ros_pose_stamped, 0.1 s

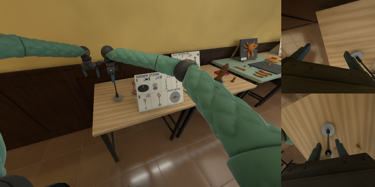R 785 299 214, 0 0 -100, 95 30 0, 46. L 881 539 182, 0 0 -100, 0 -100 0, 110. Camera 151 16 617, 76 7 -64, 10 -100 0
right_pose: {position: {x: 0.7851, y: 0.2992, z: 0.2143}, orientation: {x: 0.590, y: 0.808, z: 0.001, w: 0.001}}
right_gripper: {position: 0.0459}
left_pose: {position: {x: 0.8806, y: 0.5394, z: 0.1823}, orientation: {x: -1.000, y: 0.001, z: 0.000, w: 0.001}}
left_gripper: {position: 0.1100}

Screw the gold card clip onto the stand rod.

right_pose: {position: {x: 0.7857, y: 0.2986, z: 0.2269}, orientation: {x: 0.590, y: 0.807, z: 0.001, w: 0.001}}
left_pose: {position: {x: 0.8808, y: 0.5387, z: 0.1825}, orientation: {x: -1.000, y: 0.001, z: 0.001, w: 0.001}}
